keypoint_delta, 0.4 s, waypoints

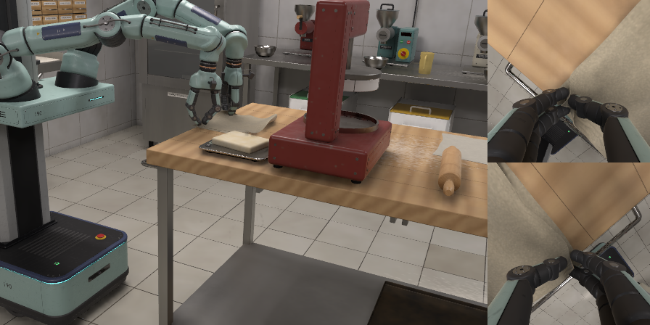R -133 478 1824, -10 99 -4, -94 -11 -34, 2, tips 0 -14 176, 15 12 179, -15 9 178. L -31 480 1991, -4 99 11, 34 11 -93, 0, tips 0 9 174, 15 -9 178, -15 -8 176. Camera 1384, 2 33 94, 100 -5 0

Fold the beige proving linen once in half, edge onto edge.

R498503500569509526427490474t500456500i500533500m500535500 L498502506525510429471489576t500549501i500464500m500462502
